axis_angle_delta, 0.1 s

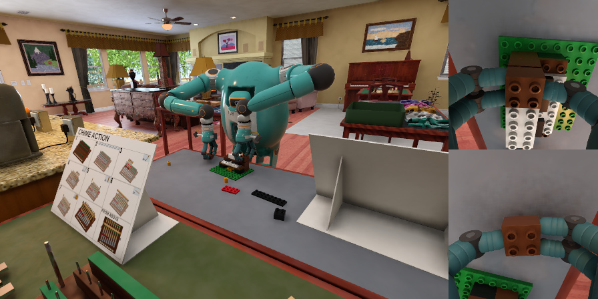R 344 -59 18, 1 1 -100, -98 -21 -1, 26, tips 0 -23 129, 12 20 130, -12 20 130. L 367 154 54, 1 -2 -100, 99 -16 1, 26, tips 0 22 129, 12 -20 130, -12 -21 130. Base. Camera 1183 609 436, -78 -53 -33, -55 83 -4

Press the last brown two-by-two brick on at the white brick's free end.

right position: 0.0 0.0 0.0; gripper: 1.2; thumb: 0.0 0.9 -0.4; index: 0.0 -0.8 -0.3; middle: 0.0 -0.8 -0.3
left position: 0.0 0.0 -0.9; rotation: 0.05 0.87 0.49 0.2; gripper: 1.1; thumb: 0.0 -1.6 -0.8; index: 0.0 1.3 -0.6; middle: 0.0 1.5 -0.7
